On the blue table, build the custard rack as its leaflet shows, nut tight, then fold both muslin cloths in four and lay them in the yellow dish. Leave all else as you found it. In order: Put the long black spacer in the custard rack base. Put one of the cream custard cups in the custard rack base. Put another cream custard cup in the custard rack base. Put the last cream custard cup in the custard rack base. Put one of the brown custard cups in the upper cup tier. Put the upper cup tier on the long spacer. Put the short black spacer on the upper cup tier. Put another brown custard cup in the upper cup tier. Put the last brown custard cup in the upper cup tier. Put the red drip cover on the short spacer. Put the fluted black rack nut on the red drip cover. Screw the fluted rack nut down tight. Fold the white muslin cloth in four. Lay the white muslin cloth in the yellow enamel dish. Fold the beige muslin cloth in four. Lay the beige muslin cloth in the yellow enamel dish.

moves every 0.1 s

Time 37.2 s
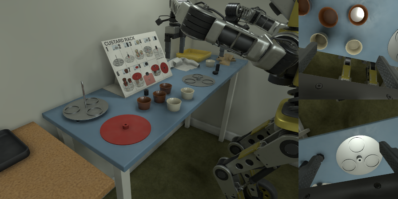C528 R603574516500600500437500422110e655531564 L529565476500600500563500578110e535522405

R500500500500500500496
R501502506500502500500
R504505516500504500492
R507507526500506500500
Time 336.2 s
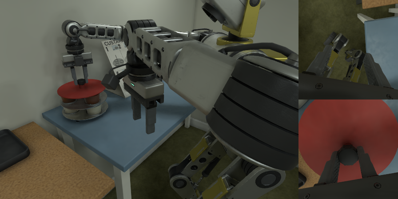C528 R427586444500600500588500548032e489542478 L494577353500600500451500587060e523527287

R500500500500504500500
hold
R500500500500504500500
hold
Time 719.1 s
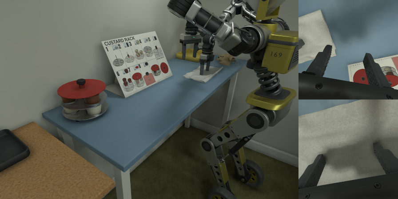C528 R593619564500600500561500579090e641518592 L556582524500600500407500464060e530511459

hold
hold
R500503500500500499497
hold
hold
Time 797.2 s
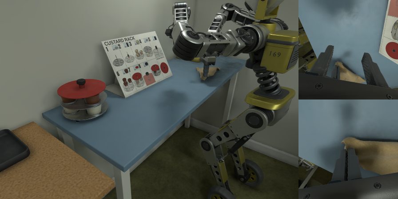C528 R583611525500600500486500599002e621526579 L539572498508598516448491585054e532542421

R498509496
R498511495
R497511495
R497509496
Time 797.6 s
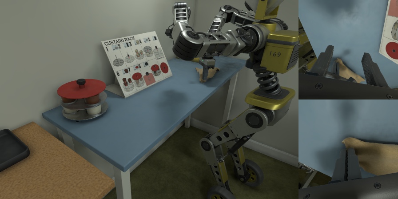C528 R582615523500600500486500599002e618529577 L539572498508598516448491585054e532542421

R498506497
R499504498
R499503499
hold
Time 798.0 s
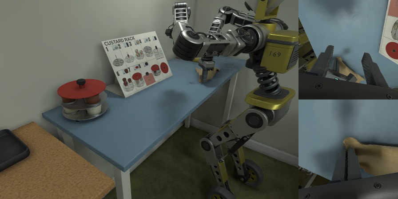C528 R581617522500600500486500599002e617530576 L539572498508598516448491585054e532542421

R500500500
hold
R500500500500500500508
hold
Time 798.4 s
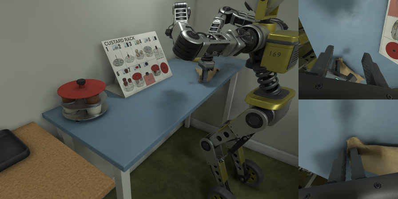C528 R581617522500600500486500599010e617530576 L539572498508598516448491585054e532542421

hold
hold
R500500500500500500512
hold
R500499500500500500508
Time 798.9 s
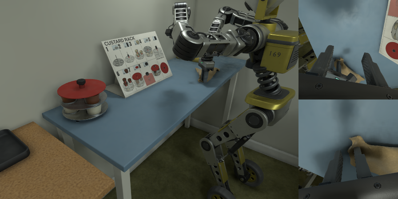C528 R581617522500600500486500599022e617530576 L539572498508598516448491585054e532542421

hold
R500498500
hold
hold
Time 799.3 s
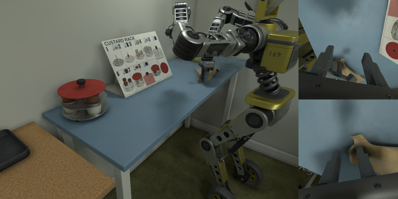C528 R581617522500600500486500599030e617530576 L539572498508598516448491585054e532542421

hold
R500488500500499500503
R501475501500498500509
R501464501500497500500
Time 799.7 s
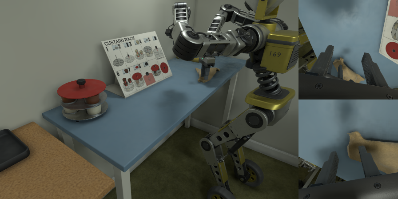C528 R581609522500600500484500599039e618527576 L539572498508598516448491585054e532542421

R501458502501495500503
R500460505500491501500
R500466507499487501500
R501469509498484502500
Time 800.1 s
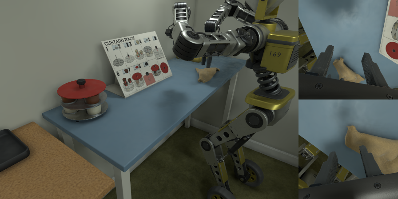C528 R581593524498600499468500595042e624520580 L539572498508598516448491585054e532542421

R501470510498483503505
R501470511499483502500
R501470511499483502500
R501471511498483503500
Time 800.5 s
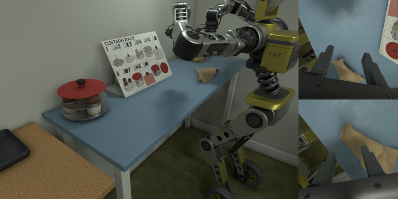C528 R582579529495600496445501583047e631517585 L539572498508598516448491585054e532542421

R501471511498483503504
R501470511499483502500
R501470510499483502500
R501474509499485502500
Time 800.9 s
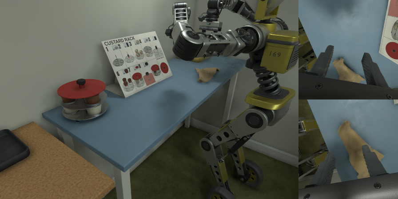C528 R582566534492599492425500566051e637516589 L539572498508598516448491585054e532542421

R502478508499487502503
R501483507499490502500
R500488505499494501500
R500494502500497500500
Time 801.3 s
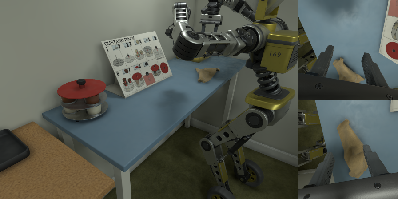C528 R583559537491599489417499556054e640516591 L539572498508598516448491585054e532542421

hold
hold
hold
R499505510e505501503
R497510520
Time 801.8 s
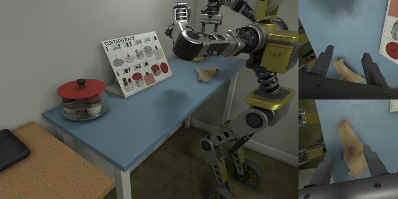C528 R583560538491599490417499556054e640515592 L539572498508598516448491585054e532542421

R496514529501500499500
R495518535
R494519538501500499500
R495518538501500499500
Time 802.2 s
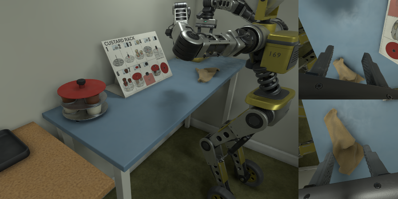C528 R581567553493599491417499556054e645521597 L539572498508598516448491585054e532542421

R495516534502500499500
R496515528
R497511521501500499500
R498507515
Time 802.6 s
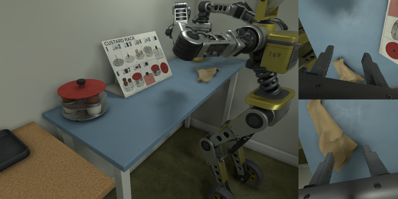C528 R579573565494600493417499556054e647526600 L539572498508598516448491585054e532542421

R499503508
hold
hold
hold
hold
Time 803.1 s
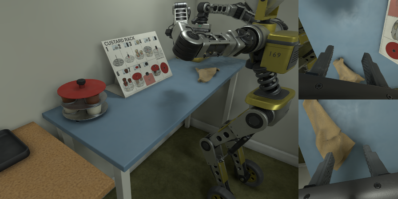C528 R579574568495600493417500556054e648527600 L539572498508598516448491585054e532542421

R510506501501499500500
R521513502502497499503
R530519504502495499500
R536523505502494498500
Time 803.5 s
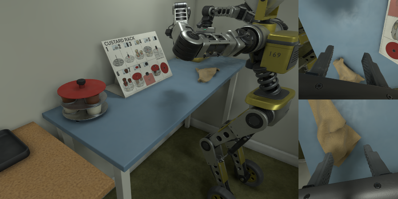C528 R589581569496600495414499551057e654529604 L539572498508598516448491585054e532542421

R539525505502494498500e530507511
R538524505503494498500
R535521505503495498500
R530518504502496498503
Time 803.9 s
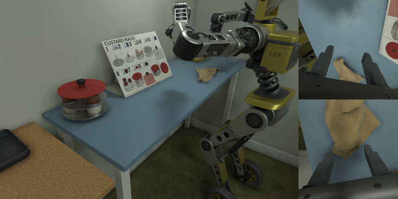C528 R603590570498600499410499544057e666533608 L539572498508598516448491585054e532542421

R523514503501496499500
R515509502501497499500
R508505501
hold
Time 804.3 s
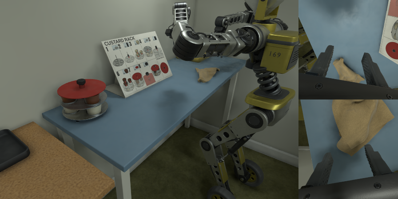C528 R611594571500600500409500540060e672535609 L539572498508598516448491585054e532542421

hold
hold
R500501501498504499500
R500502502495508498500
R500504503492510497500
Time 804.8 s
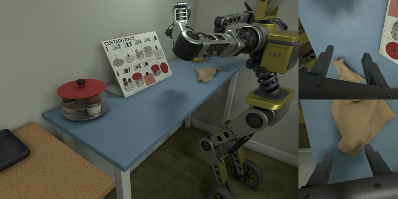C528 R611595572501600497411503546060e673536609 L539572498508598516448491585054e532542421

R500505504491512497500
R500505504491514496500
R501505504491514496500
R500504504491514497500
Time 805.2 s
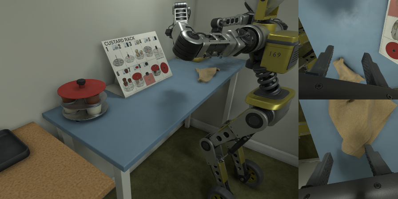C528 R611597573505598482422515561060e676539610 L539572498508598516448491585054e532542421

R500504503491513497500
R500505503491513496500
R500505504490514496500
R500504504490514496500
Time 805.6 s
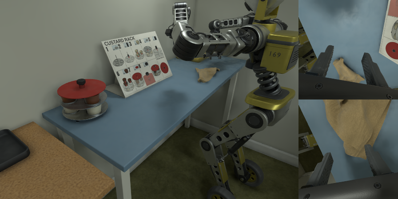C528 R611599575505594467438529573060e679543610 L539572498508598516448491585054e532542421

R500504504491513497500
R499504504491513497500
R499504504491514496500e507504500
R499504505491514496500e507504500
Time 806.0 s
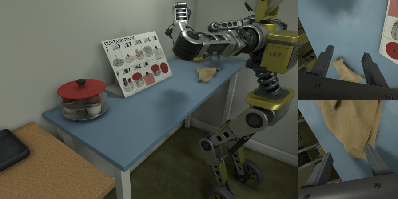C528 R611601577501588453456543579060e682546610 L539571498508598516448491585054e532542421

R499504505491513496500e507506500
R499505504491513496500e507507500
R499504504491514496500e507505500
R498503504491514497500
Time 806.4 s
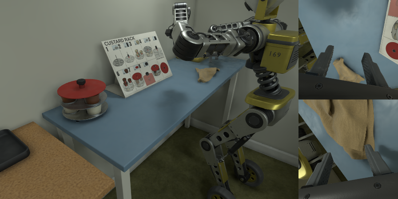C528 R611603579495581441476556579060e685549610 L539572498508598516448491585054e532542421

R498503504491512497500
R499503503494507498500
hold
hold
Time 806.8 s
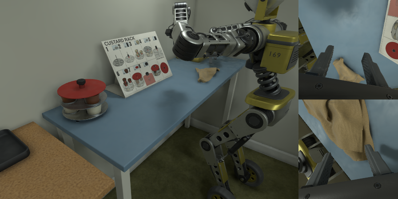C528 R610604580490576435486563576060e687551610 L539572498508598516448491585054e532542421

R500500500501500500500
hold
hold
R500501501498503499500
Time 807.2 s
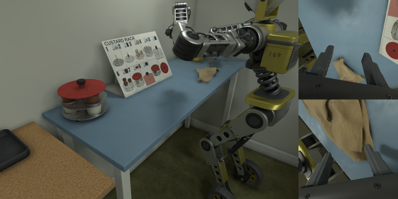C528 R610604580490576436486563577060e687550610 L539572498508598516448491585054e532542421

R500501502495507498500
R499502503493509498500
R498503504493511497500
R498504505492512497500
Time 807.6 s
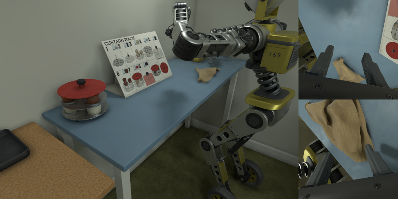C528 R610605581484570431499570572060e689552609 L539572498508598516448491585054e532542421

R499504505492512497500
R499503505492512497500
R498503505492512497500
R498503504493510497500
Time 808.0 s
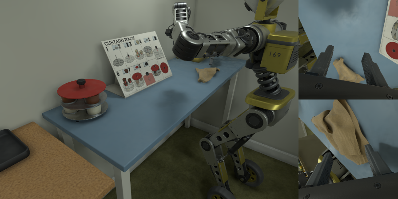C528 R609606584473562427514578561060e692555608 L539572498508598516448491585054e532542421

R499503503494509497500
R499502503495507498500
R500501503497505499500
hold
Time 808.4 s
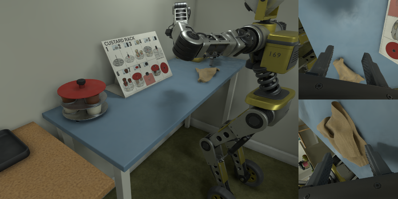C528 R609607585467558425523582553060e694556608 L539572498508598516448491585054e532542421

R500500500499500500500
hold
R500500500500500500500
R500500499
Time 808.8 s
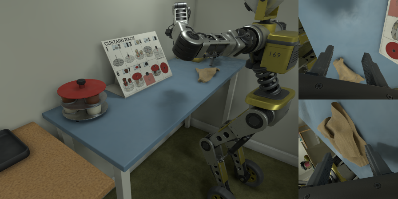C528 R609607585467557425523582552060e694557608 L539572498508598516448491585054e532542421

R500500499502502497500
R499499499504505493503
R499498499505507490500
R499498498506508488500
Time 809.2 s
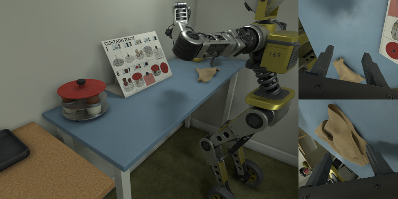C528 R608607585468564430534577554063e694554608 L539572498508598516448491585054e532542421

R499499497507509486500
R499499497507509486500
R499498498507508487500
R500498498507508487504
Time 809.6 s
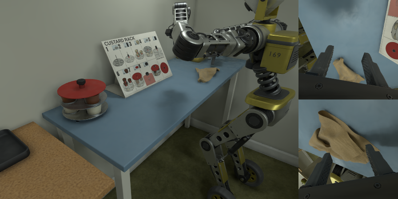C528 R608606584473576441556562555063e693549609 L539572498508598516448491585054e532542421

R500499498507509486500e490485502
R500499498507509487500 Le500499500
R500500498507509487500e487485501
R500501497507509487500
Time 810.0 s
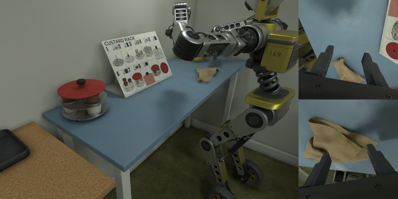C528 R608606583483587453574543552067e688543609 L539572498509598515448491585054e532542421

R498499498508511490500
R499502498509512492503
R499503497509513493500
R498503497509513494500
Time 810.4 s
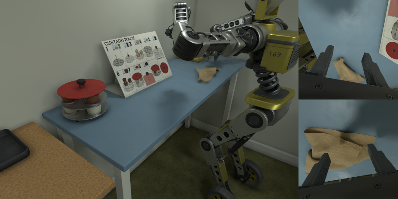C528 R607606581488594467587525542070e683537609 L539572498508598516448491585054e532542421

R498504498509513493500
R499504498510513493500
R499504497510512493500
R499504497509512493503
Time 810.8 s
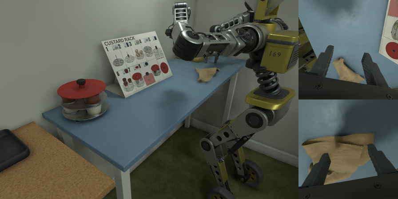C528 R607608580494598483596511526070e676532608 L539572498508598516448491585054e532542421

R499504498509513493500e478486495
R499504498509513493500
R500503498509511494500
R500504499507509495500
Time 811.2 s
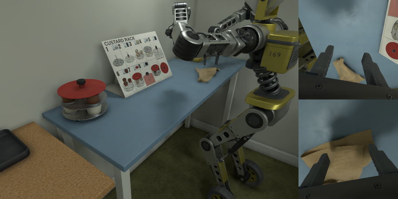C528 R606610579502600497600498509073e667527606 L539572498508598516448491585054e532542421

R500507499504506497500
R500509499
R500506499
hold
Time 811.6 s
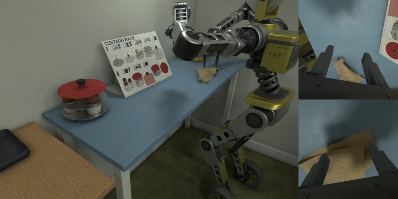C528 R606613579505600501600495503073e663527606 L539572498508598516448491585054e532542421

hold
R500503500
R500505500
R500506501
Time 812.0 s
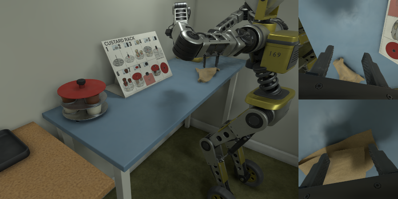C528 R606614579505600501600495503073e663528606 L539572498508598516448491585054e532542421

R499507501
R499507500
R500506500
hold
